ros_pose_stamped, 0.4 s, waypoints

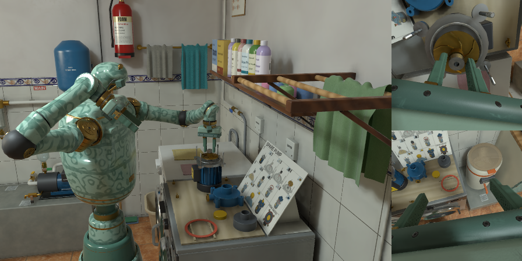R 313 -302 477, 73 15 -67, 28 -95 10, 110. L 489 204 221, 0 0 -100, -100 8 0, 34. Base. Camera 767 -1378 797, -21 94 -28, 98 21 0
right_pose: {position: {x: 0.3133, y: -0.3022, z: 0.4770}, orientation: {x: -0.900, y: -0.151, z: -0.408, w: 0.014}}
right_gripper: {position: 0.1100}
left_pose: {position: {x: 0.4892, y: 0.2039, z: 0.2208}, orientation: {x: -0.679, y: 0.734, z: 0.000, w: 0.001}}
left_gripper: {position: 0.0335}
base: {forward: 0.0000, left: 0.0000, turn_left: 0.000}

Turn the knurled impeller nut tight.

right_pose: {position: {x: 0.3132, y: -0.3023, z: 0.4772}, orientation: {x: -0.900, y: -0.151, z: -0.408, w: 0.014}}
left_pose: {position: {x: 0.4897, y: 0.2039, z: 0.2226}, orientation: {x: -0.924, y: 0.381, z: 0.002, w: 0.001}}
base: {forward: 0.0002, left: -0.0001, turn_left: 0.000}
